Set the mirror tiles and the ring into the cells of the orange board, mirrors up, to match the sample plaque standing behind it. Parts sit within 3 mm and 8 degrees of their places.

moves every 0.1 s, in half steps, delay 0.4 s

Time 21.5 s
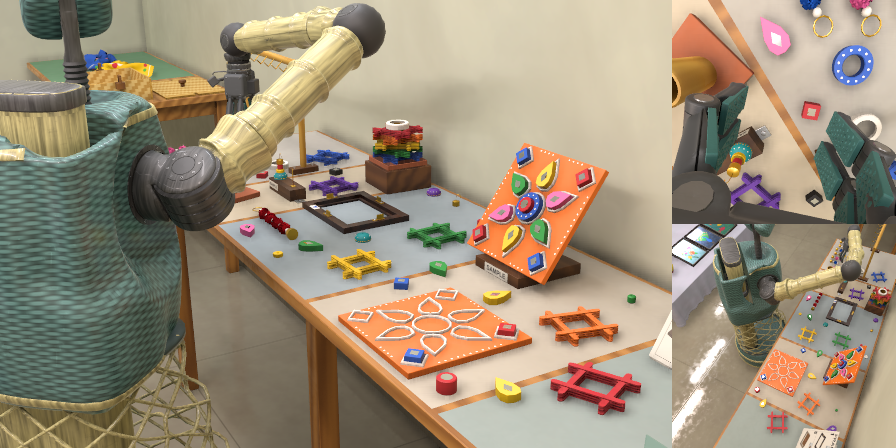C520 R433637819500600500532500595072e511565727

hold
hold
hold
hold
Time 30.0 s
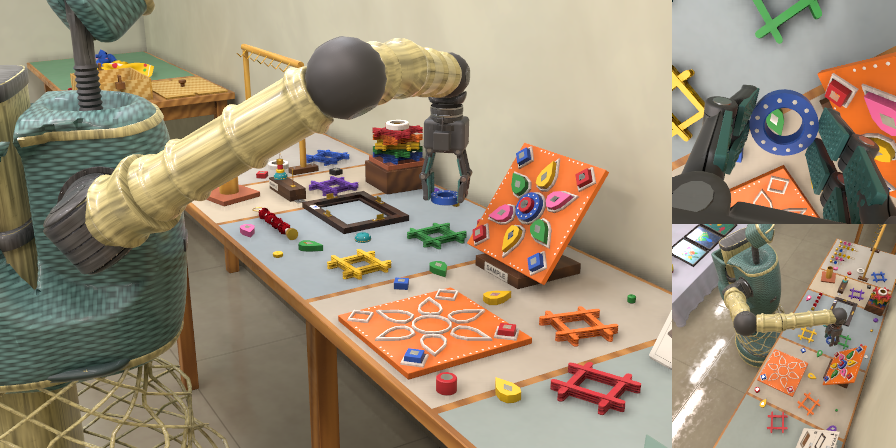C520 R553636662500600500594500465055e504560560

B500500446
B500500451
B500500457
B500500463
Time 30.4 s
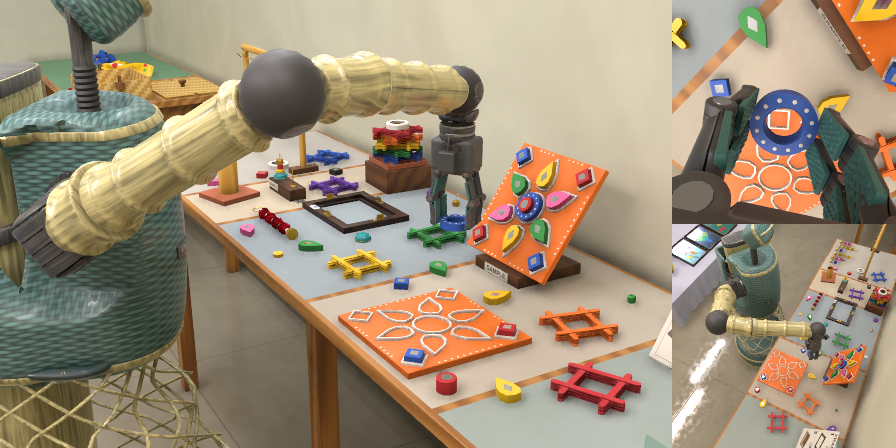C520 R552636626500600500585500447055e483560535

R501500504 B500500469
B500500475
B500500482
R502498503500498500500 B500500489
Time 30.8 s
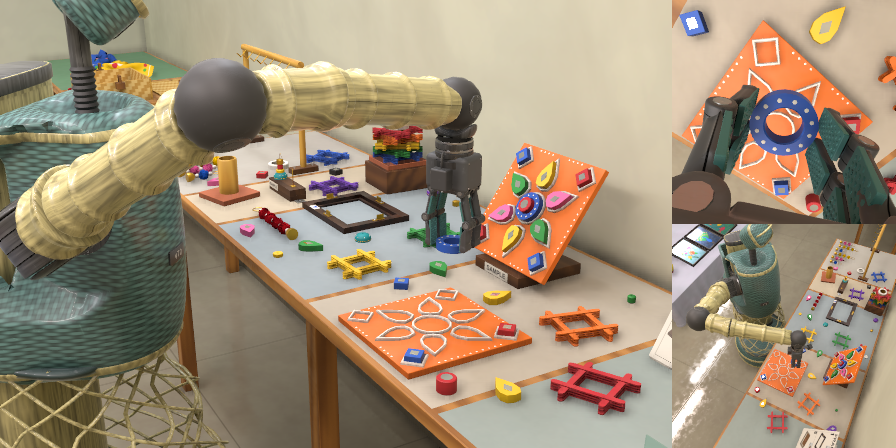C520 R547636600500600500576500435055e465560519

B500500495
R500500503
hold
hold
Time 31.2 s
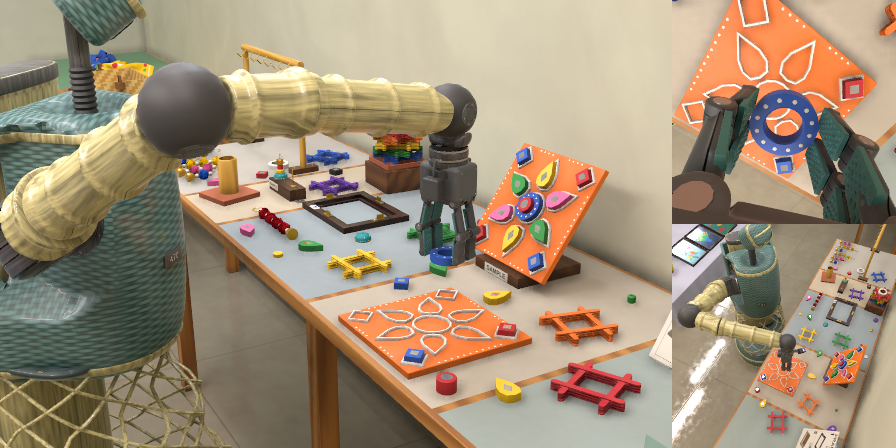C520 R544636588500600500572500430055e454560513

R493528500500510500500
R484562499500520500500
R479586498500526500500
R479590498500528500500
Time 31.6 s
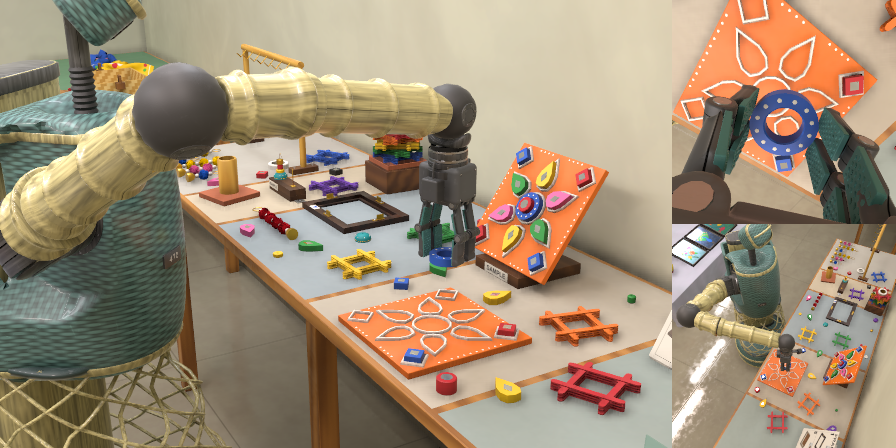C520 R543636588500600500572500430055e453560512

R483572500500522500500
R488550501500516500500
R493526500
hold
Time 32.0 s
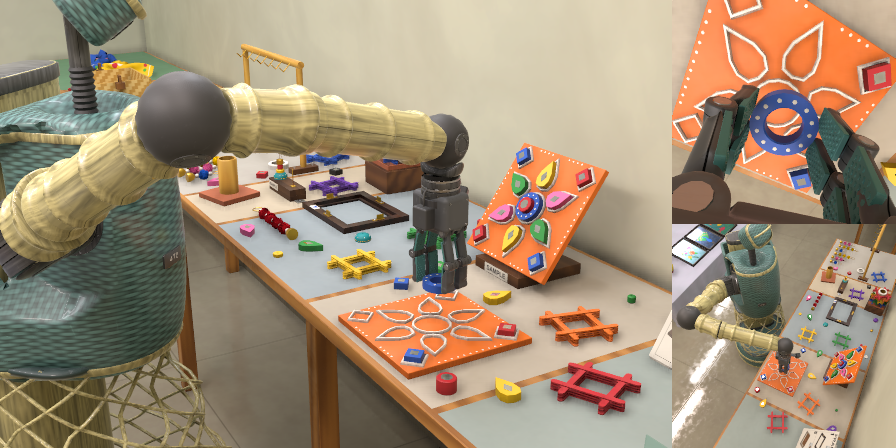C520 R540651588500600500560500420055e454562511

hold
hold
hold
hold
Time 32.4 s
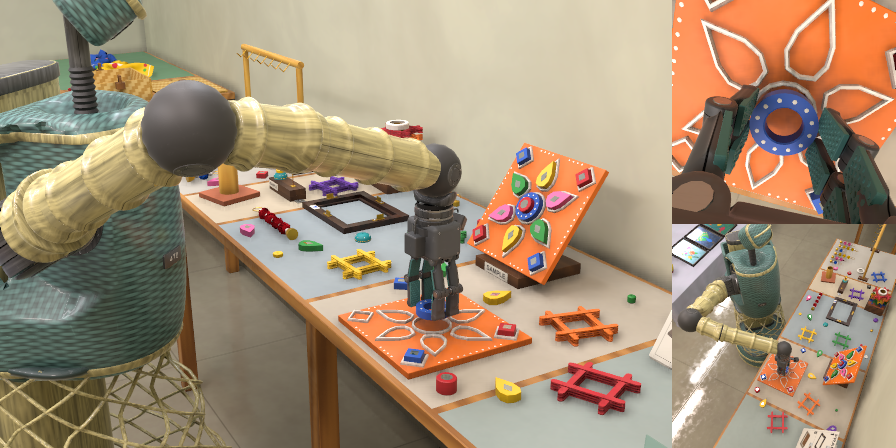C520 R538660588500600500552500415055e456565510

R499498498
R499500498500502500500
R499500498
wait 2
R500512500
R498526501
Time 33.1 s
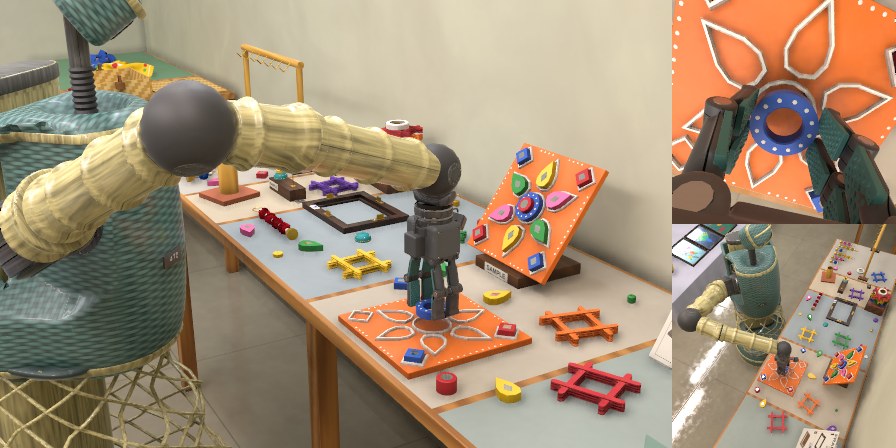C520 R538660588500600500552500414055e455565510

R498528501
R498520501
R498510501
hold
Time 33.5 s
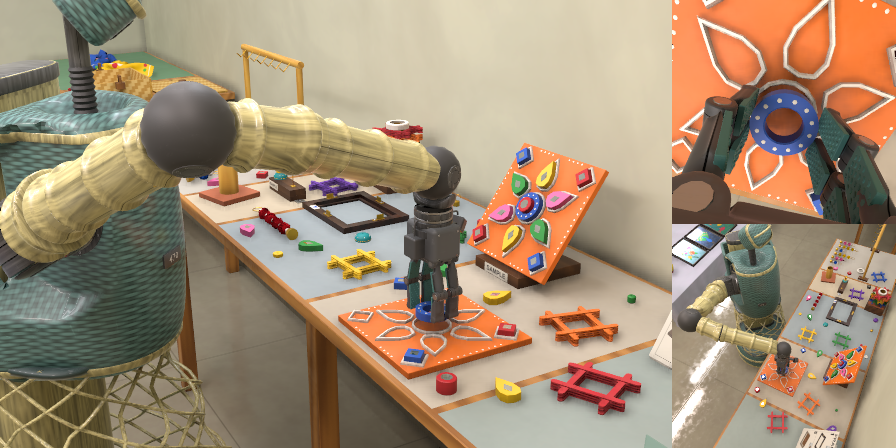C520 R538662587500600500551500414055e456565510

hold
hold
R500500500500500500511
hold
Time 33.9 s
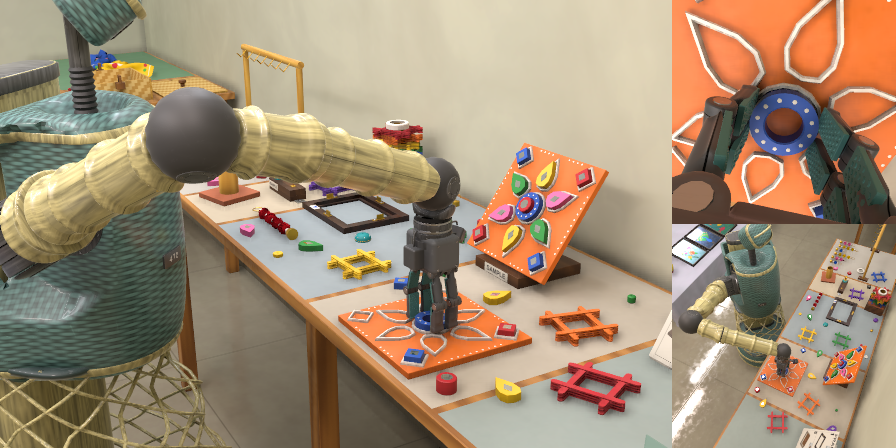C520 R538666587500600500551500414055e457567510

hold
hold
R501488502
R501470502
R511458512
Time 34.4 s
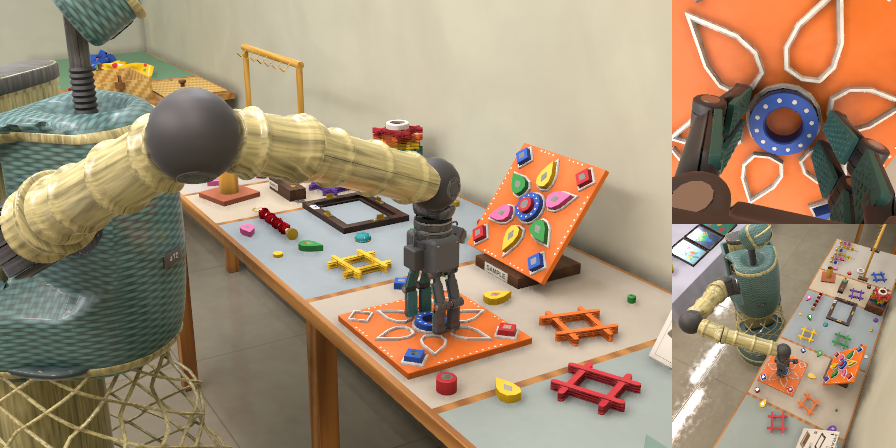C520 R538666587500600500551500414066e457567510

R532456533500502500500
R556466555500504500500
R574482572500506500500
R583494578500508500500
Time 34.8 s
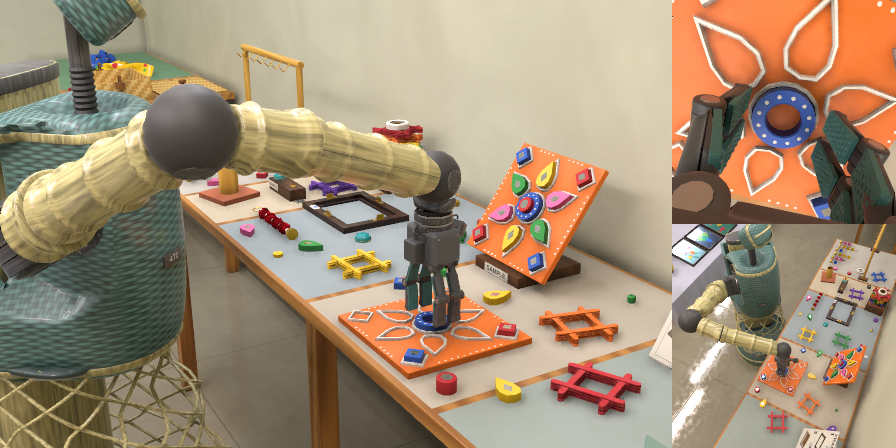C520 R538662588500600500551500414066e456566510

R583500580500506500500
R578508577500506497500
R571520572500506497500
R555528554
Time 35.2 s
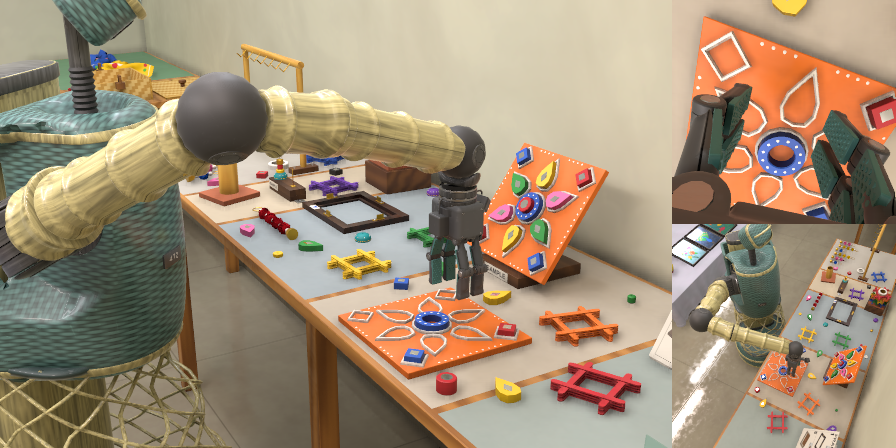C520 R551655600499600500548500412066e464564521

R534532532499502498500
R515524514500502497500
R504510505
hold
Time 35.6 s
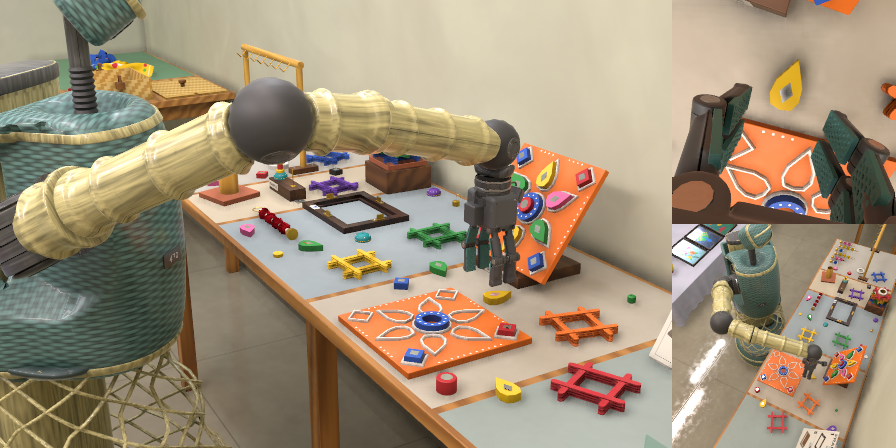C520 R568658616499600500544500410066e478570540

R500500500
hold
hold
hold
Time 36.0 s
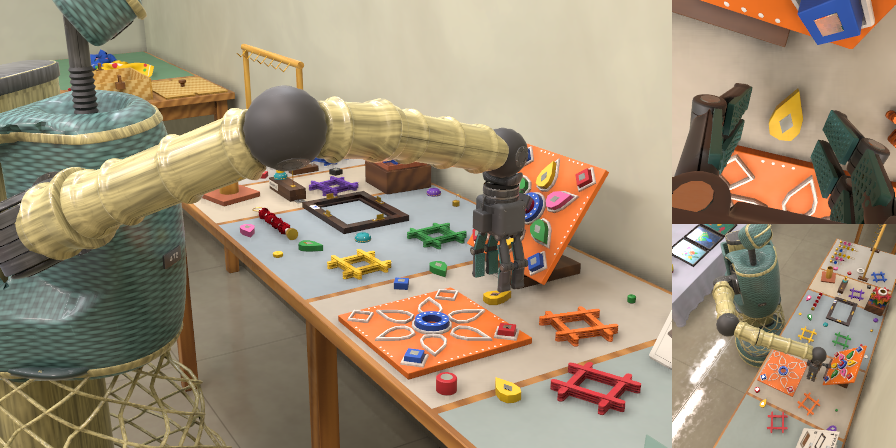C520 R571662619500600500543500410066e482574545

hold
R499500498
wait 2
R500500503
R498500501500502500478
R492504493500506500500
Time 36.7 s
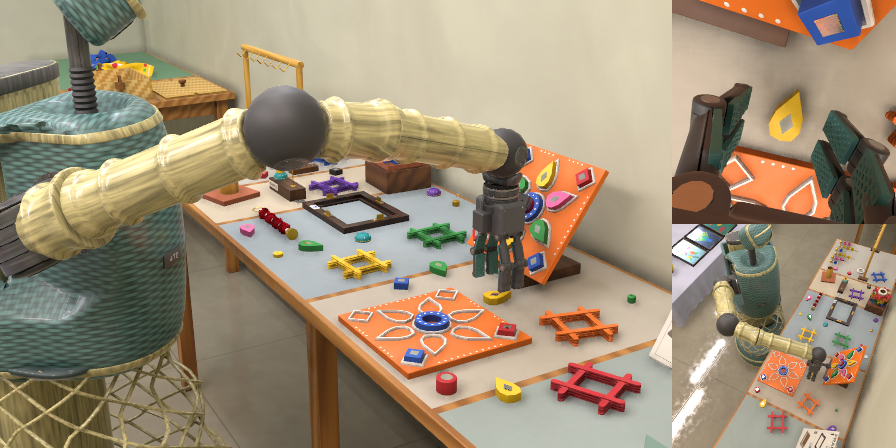C520 R571662619500600500544500410066e482574545

R486508485500510500500
R489516488500508500500
R495524496
R500524500
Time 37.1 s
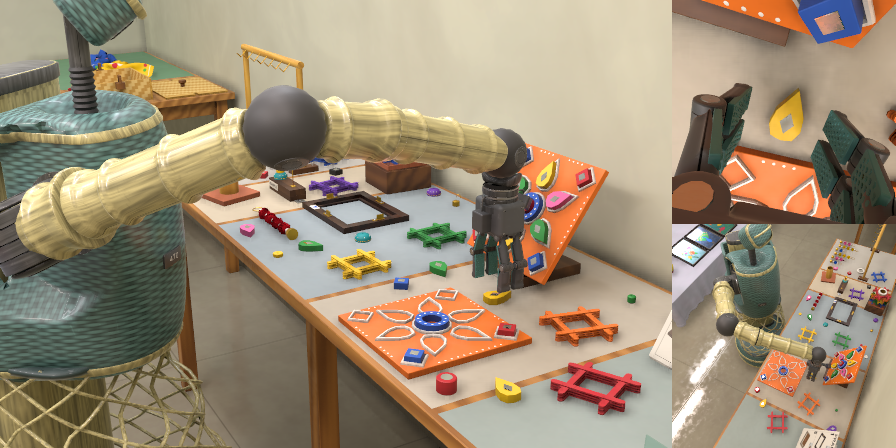C520 R571662619500600500542500409063e482574545

R500518500
R500510500
hold
hold
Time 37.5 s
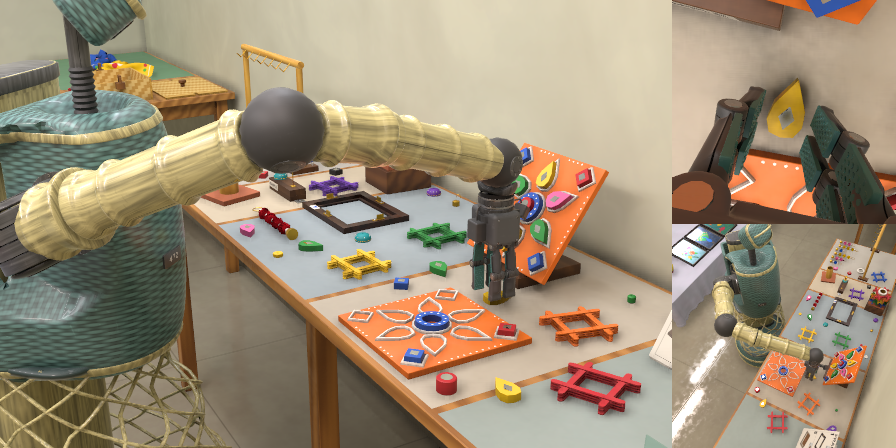C520 R569667617500600500538500408044e481574543

hold
hold
hold
R500500500500500500481
hold
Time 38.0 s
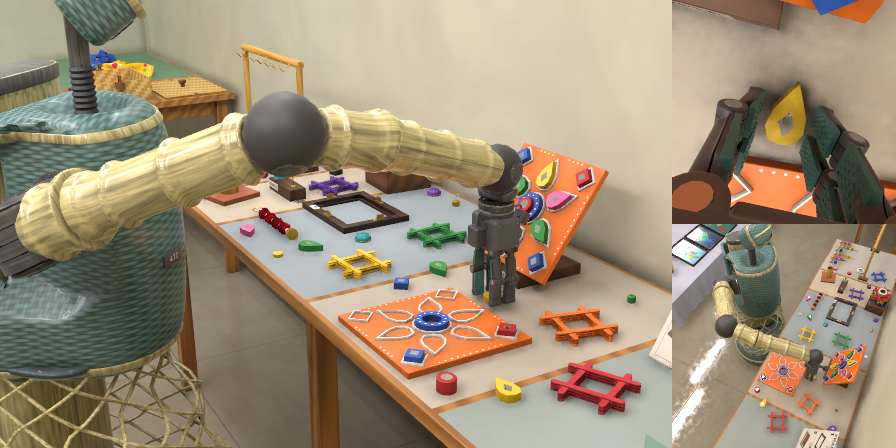C520 R569669617500600500539500408044e482575543

hold
hold
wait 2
R500488500500500500492
R500470500
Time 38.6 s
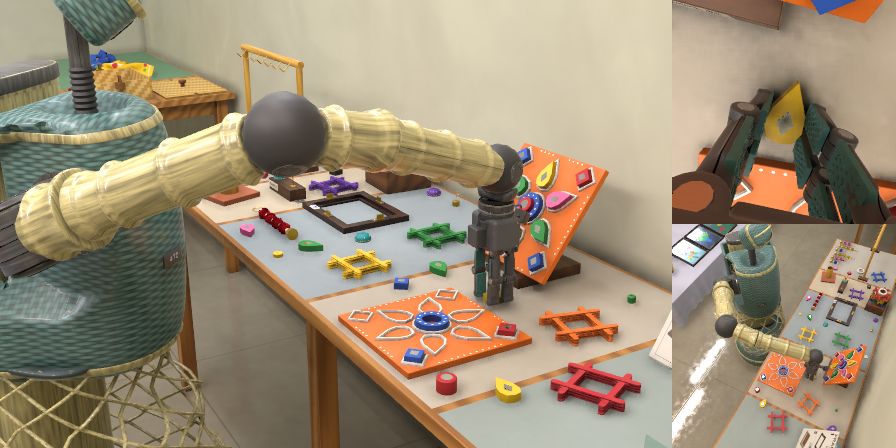C520 R569669617500600500539500408031e482575543

R493454490
R479446476500498500500
R464454455500494500500
R448472434500492503500
R442492426500492503500
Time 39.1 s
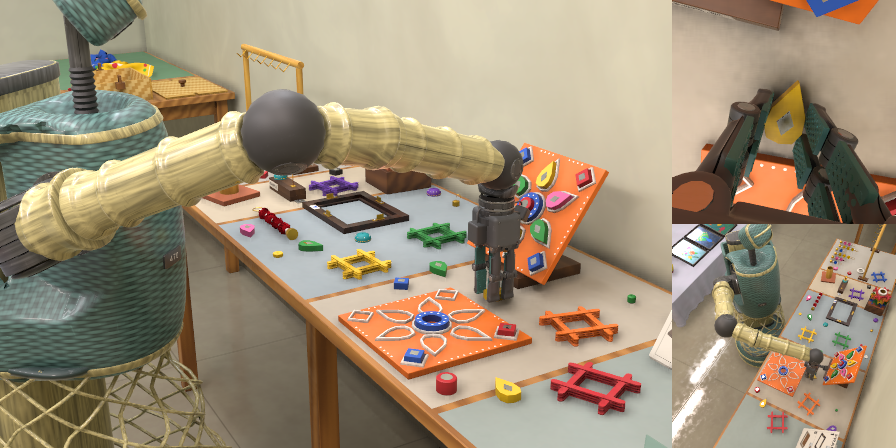C520 R569666617500600500539500408031e481574543

R446508428500494500500
R458516444500496500500
R471520464500496503500
R485518484
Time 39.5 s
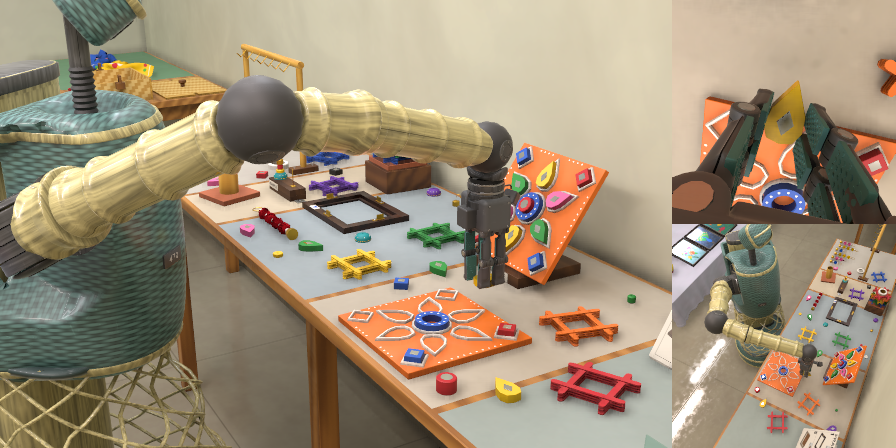C520 R561657608500600500542500409031e473568533

R495510494
hold
hold
R500500500
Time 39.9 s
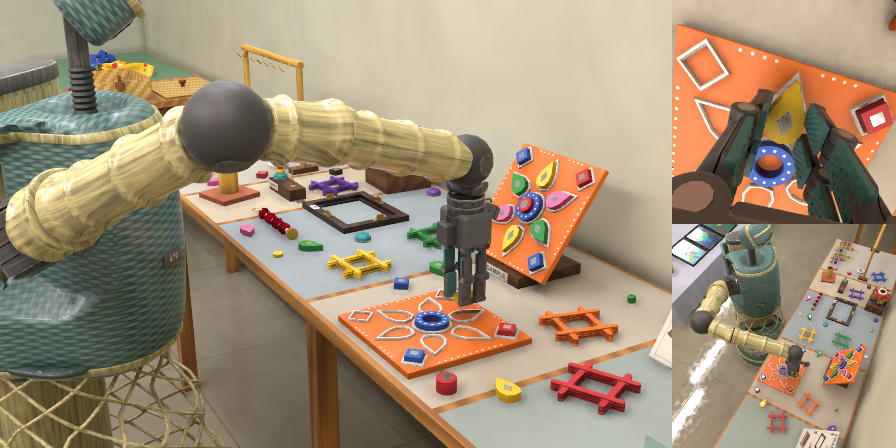C520 R552659595500600500546500411031e465567520

hold
R500502503
R500512503500498500500
R501522502
R501524502
R501518502
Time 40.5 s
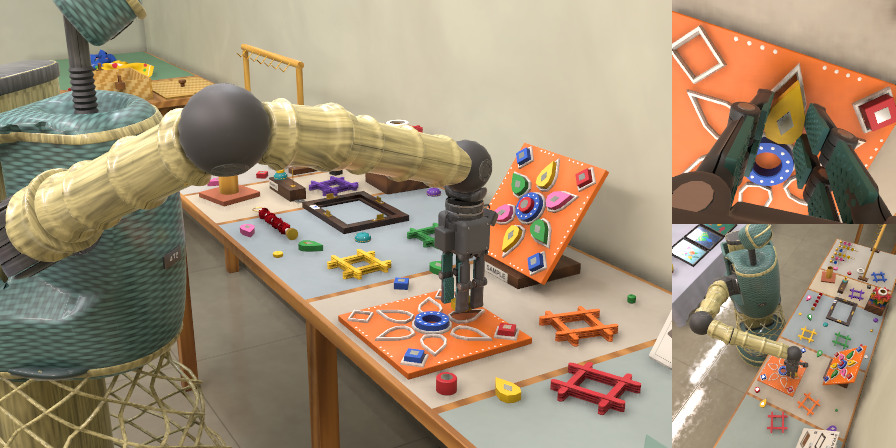C520 R551661594500600500546500411031e465568520

hold
R498500501
hold
R500500500
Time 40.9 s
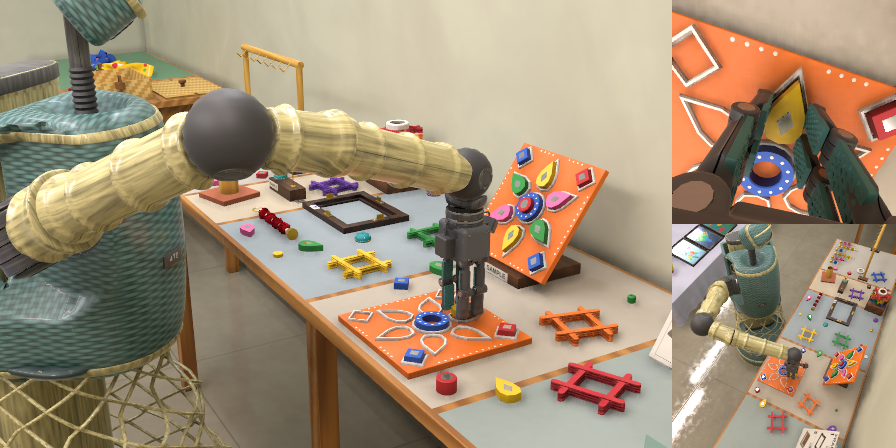C520 R551665594500600500546500411031e466570520

R500500500500500500510
R500500500500500500509
hold
hold
R501496502
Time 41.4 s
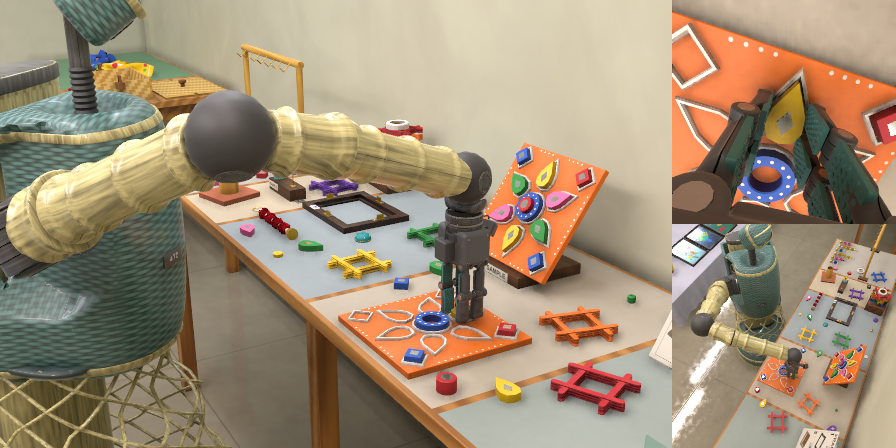C520 R551666595500600500546500411031e467570520

R501480502
R496462505
R483456530500512500500
R470462560500526500500
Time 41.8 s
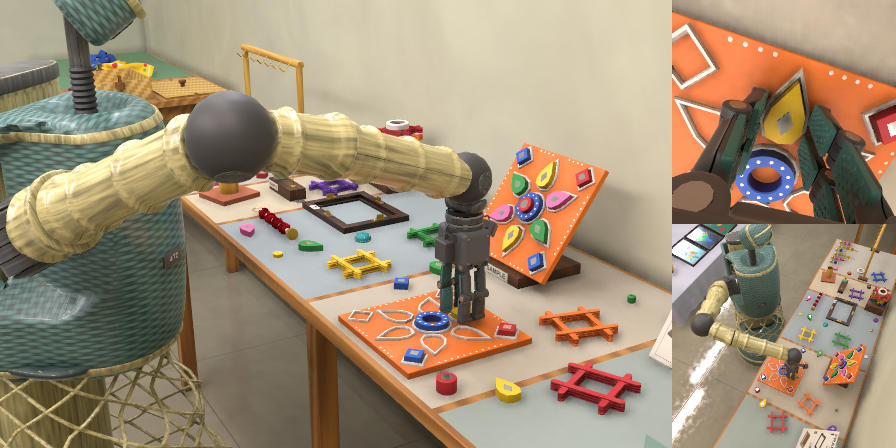C520 R551666594500600500546500411040e467570520

R459474588500536500500
R450486603500540500500
R444496609500540500500
R446502608500540500500
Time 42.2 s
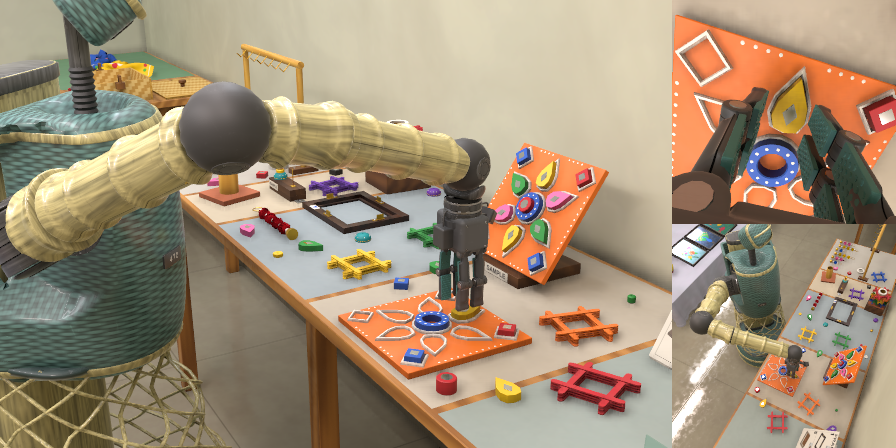C520 R550659597500600500543500410040e465566521

R452512599500538500500e513462578
R458522584501534502500e514472572
R470528557501526502500e513488550
R484530532500516500500
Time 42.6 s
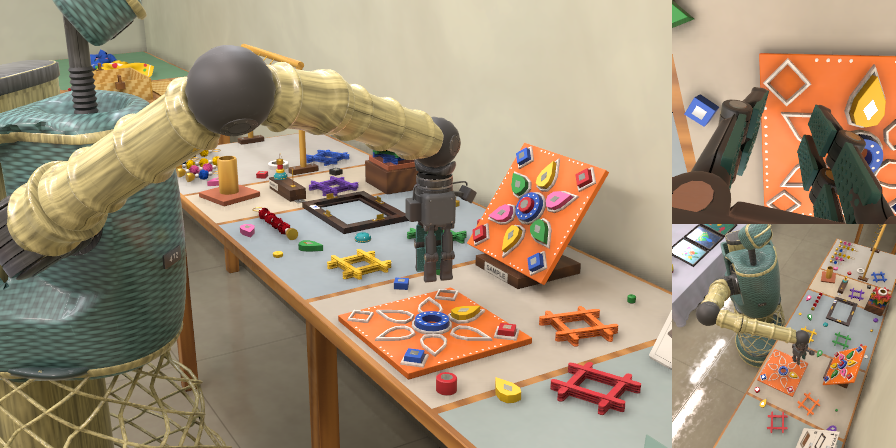C520 R540656618500600500516500401040e467556533

R495518514502508499500
hold
hold
R490502490500504500500
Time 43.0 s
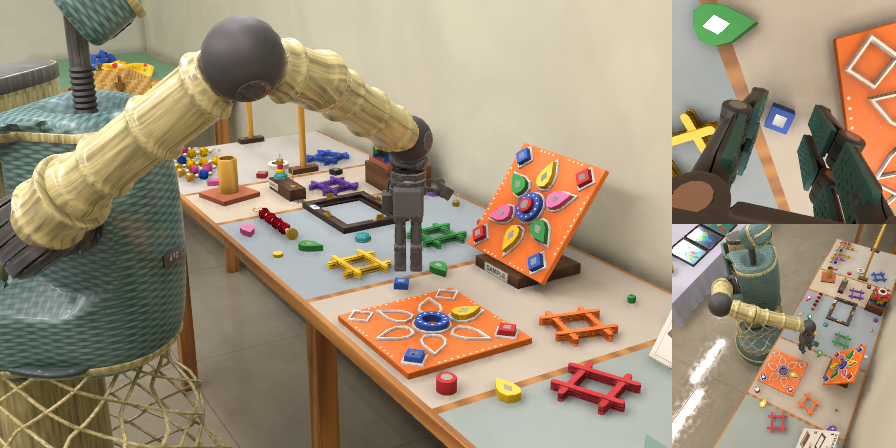C520 R531660637500600499490499400040e469550549

R482508483500508500500
R488518487500506500500
R496526495
R498526501
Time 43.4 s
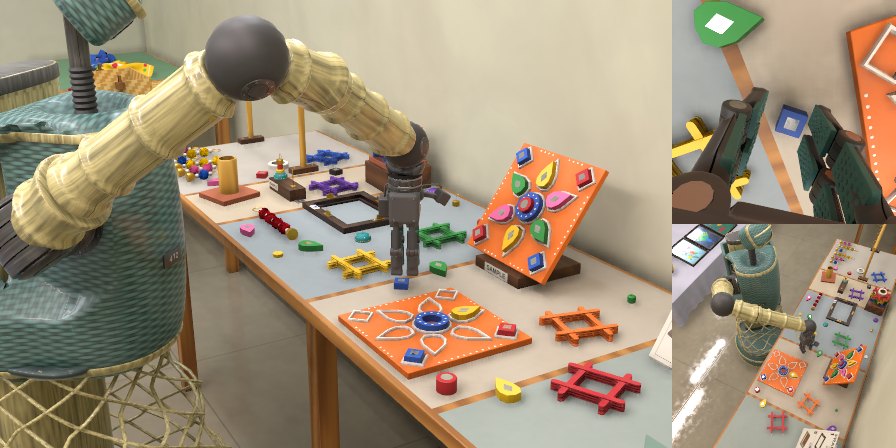C520 R530662638500600500487500401040e470550550

R498520501
hold
R500504497
R500500500
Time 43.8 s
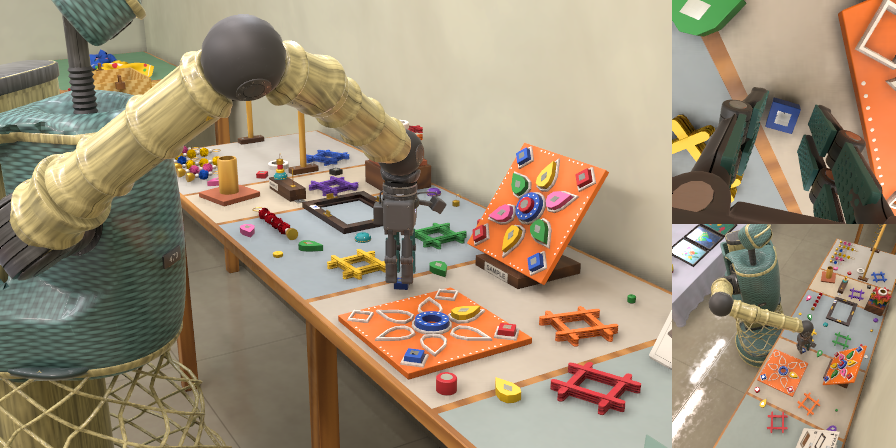C520 R528666636500600500483500402040e470550549

hold
hold
hold
R500500500500500500480
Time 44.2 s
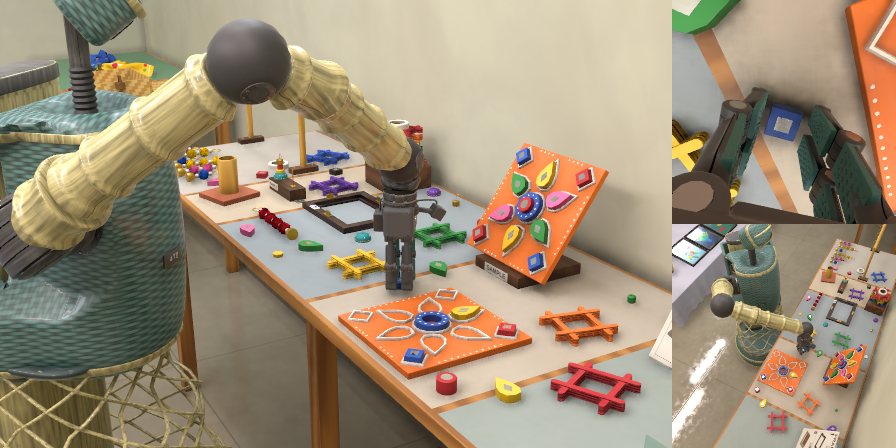C520 R528669636500600500483500401040e471551549

hold
hold
hold
R500490500
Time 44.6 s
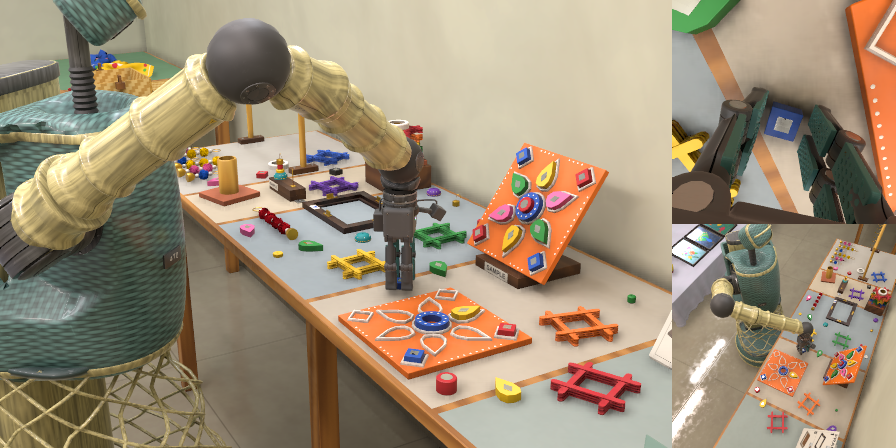C520 R527669636500600500483500401040e471551549

R500472500500500500492
R508454494500502500500
R521446482500506500500
R541456464501510502500
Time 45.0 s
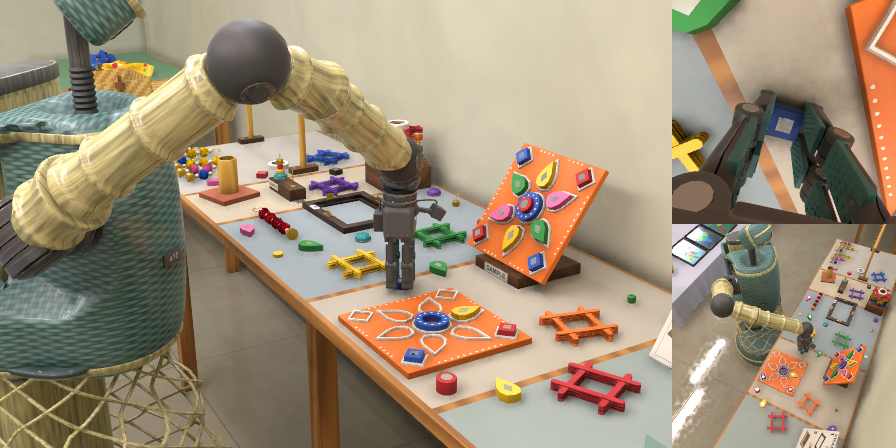C520 R527669636500600500483500401026e471551549

R560472447500512500500
R566492441500512500500
R561508444500510500500
R549516456499508498500
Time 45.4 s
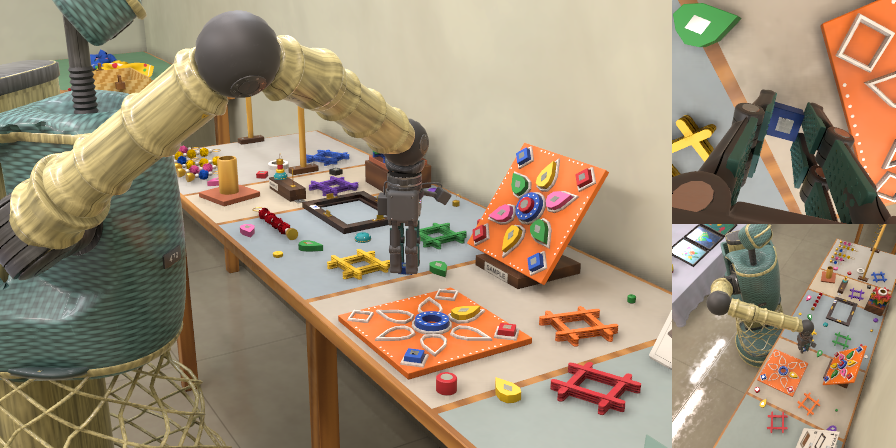C520 R531659633500600500480500402026e468548547

R533520470499506498500
R516516488499504498500
R506508498
hold
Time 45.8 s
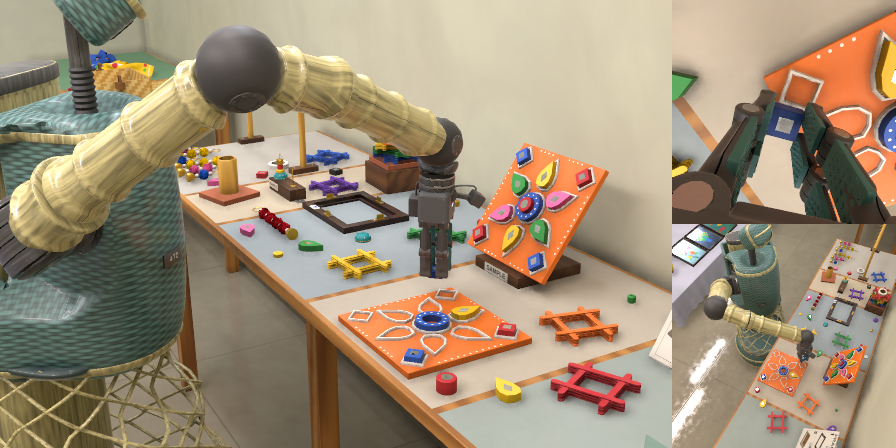C520 R544658621500600501472500404026e468552542

R500498500
hold
hold
hold
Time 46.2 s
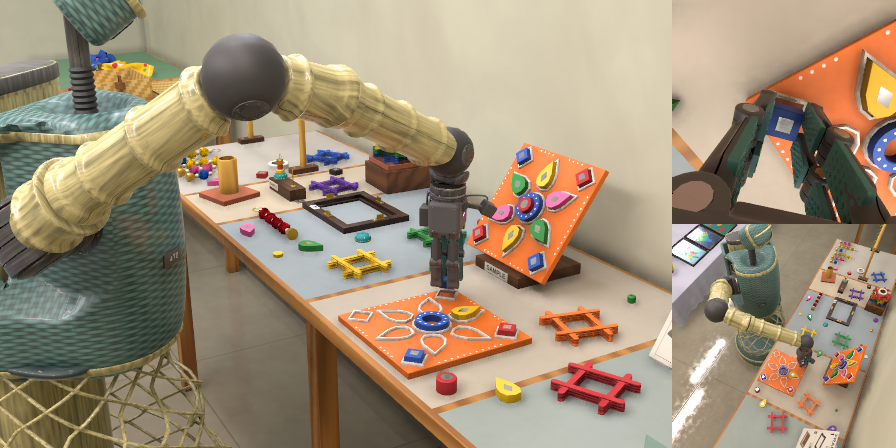C520 R547661618500600500469500405026e470555541

R500500503
hold
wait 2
R497512500
R494524499
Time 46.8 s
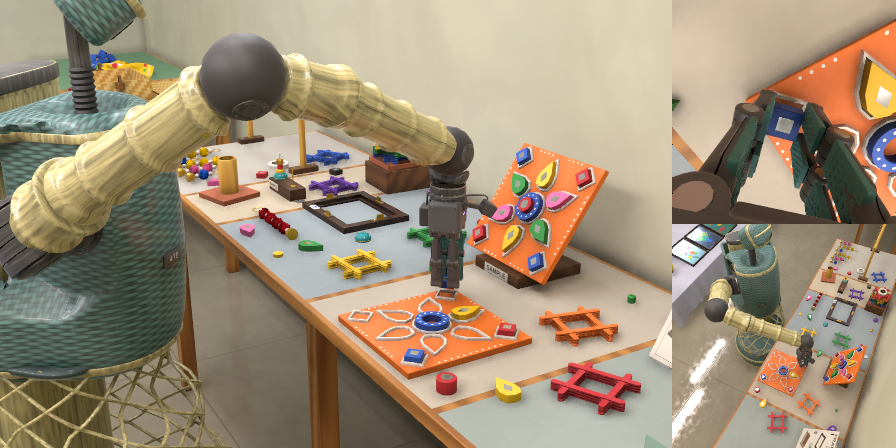C520 R548660618500600500469500405026e470555541

R496526498
R499518498
R500510500
hold
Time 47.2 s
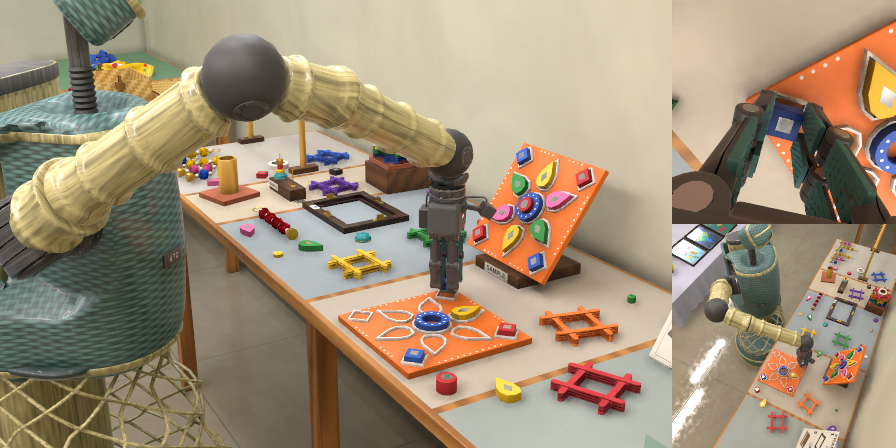C520 R547662618500600500469500405026e470555541

hold
R498500501500500500518
hold
R500500500
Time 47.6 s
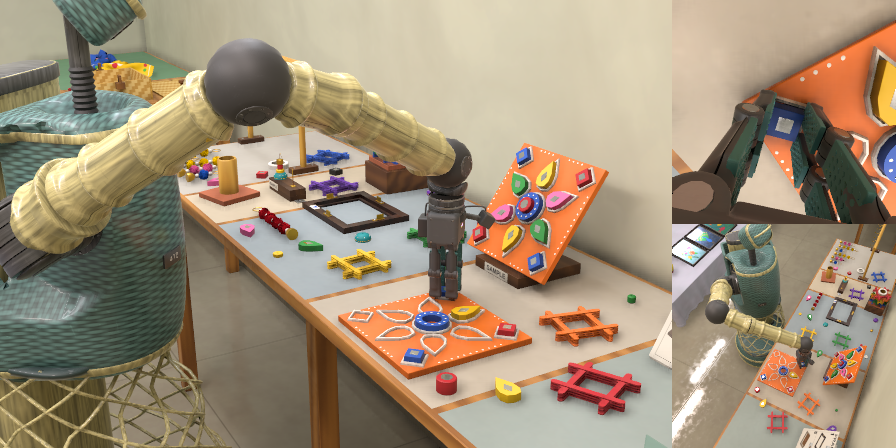C520 R547666618500600500469500405026e471557541

hold
R500496500
R500480500
R501464504500504500500
R500458527500520500500
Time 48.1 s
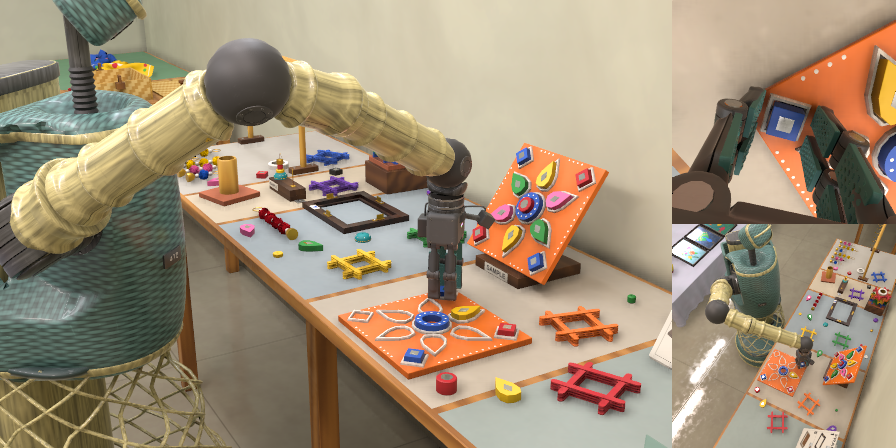C520 R547666618500600500469500405044e471557541

R502462556500540500500
R504474582498554501500
R505488596498560501500e512468603
R507496600500564500500
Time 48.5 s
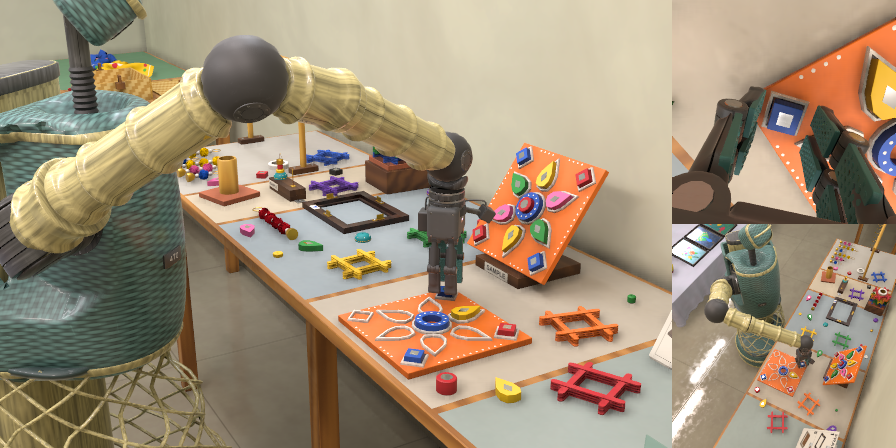C520 R547662618500600500468500405044e470555541

R504502599500564500500
R504512592502558499500
R503524580502552499500e516508575
R502528553500540500500e522522539
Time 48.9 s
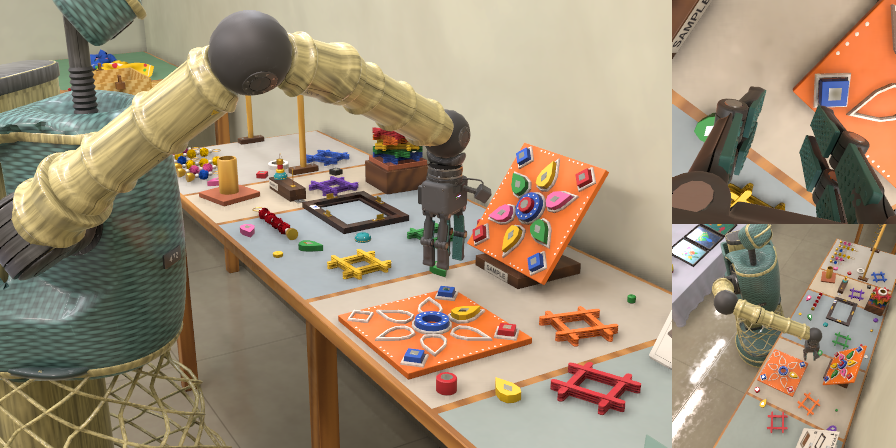C520 R548656634500600500436500423044e471548558

R502526526500526500500e516520518
R500516510502514499500e508508507
hold
hold
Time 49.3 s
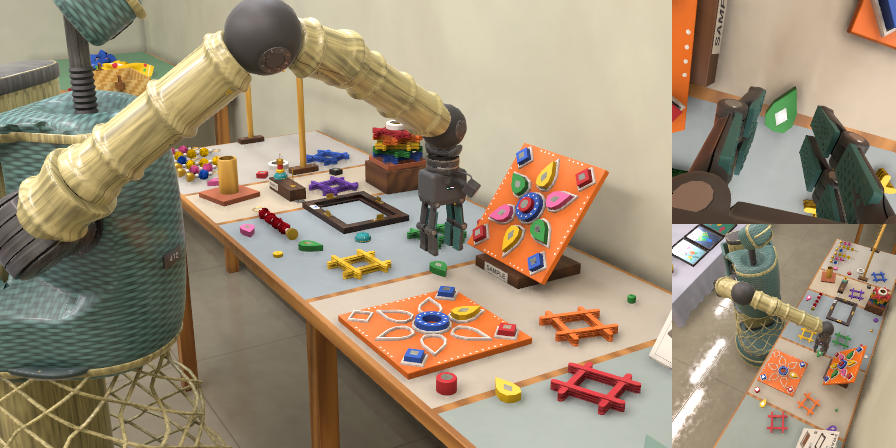C520 R549658654500600500409500459044e474547578

hold
hold
R500500500
R496502495
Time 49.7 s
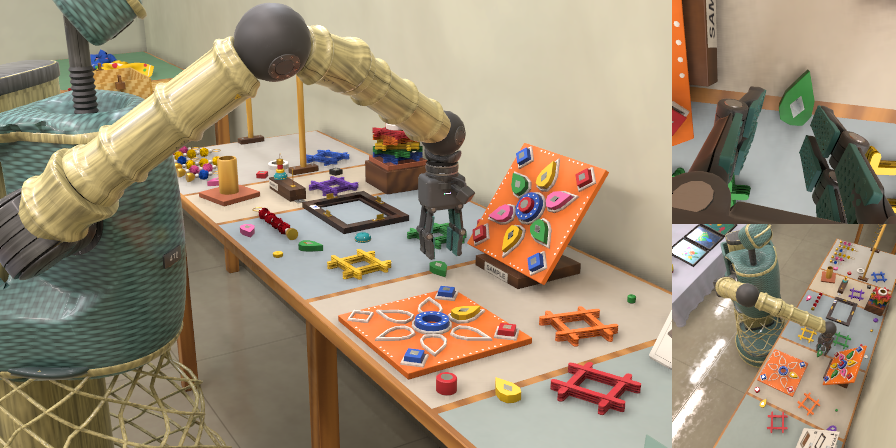C520 R549662658500600500404500471044e476549581

R491506484
R490512483
R493520490
R499524498
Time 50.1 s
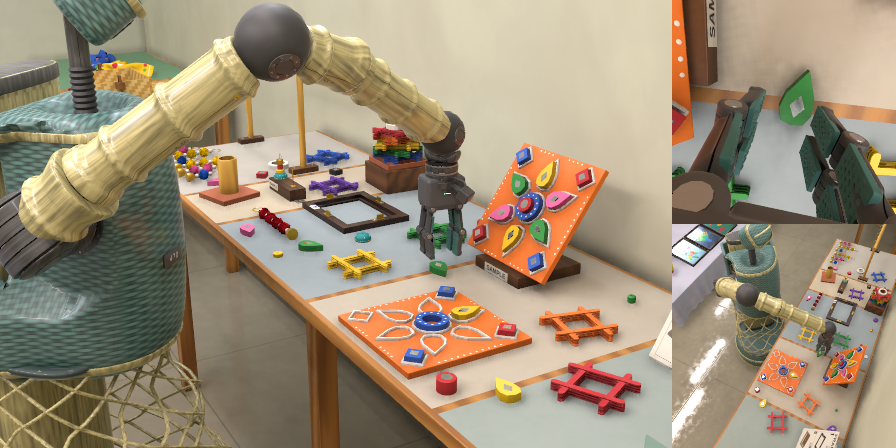C520 R549662658500600500404500471044e476549581

R500524500
R500516500
hold
hold
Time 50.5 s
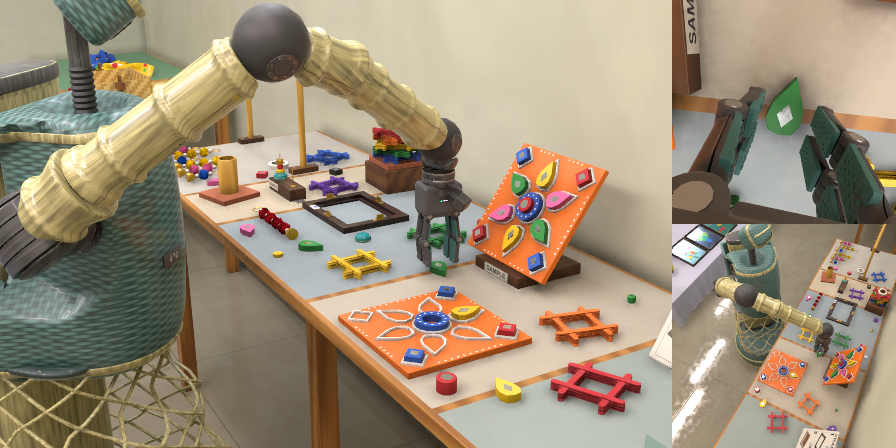C520 R547666655500600500404500471044e476549579

hold
R498500501500500500481
hold
R500500500
hold
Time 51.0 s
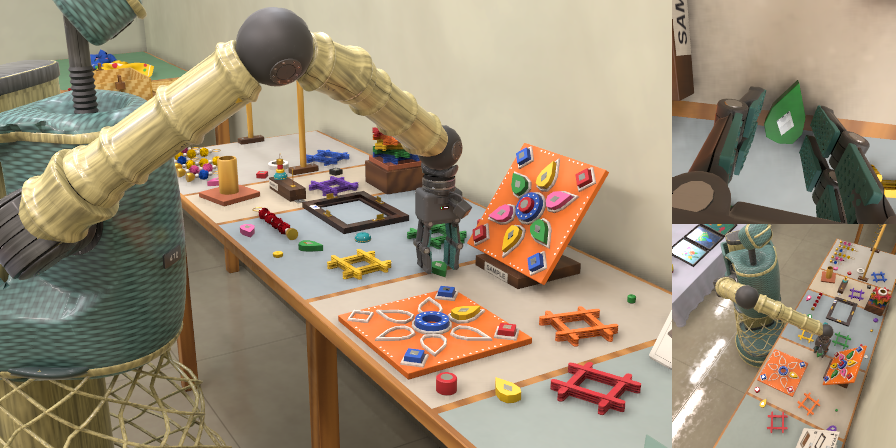C520 R548668655500600500404500471044e477551579

hold
R500500500500500500493
R500490500
R500470500
R496452485500504500500
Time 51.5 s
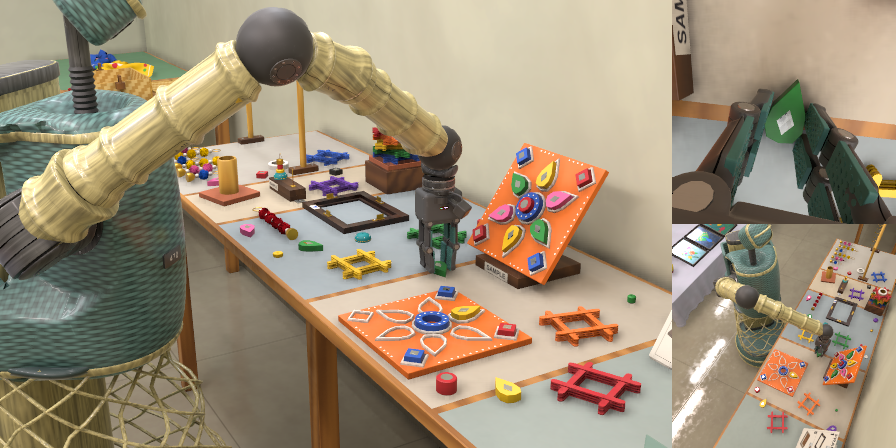C520 R547668655500600500404500471031e477551579

R494442459500508500500
R492450426500510500500
R488468394500512500500
R486484378498514501500
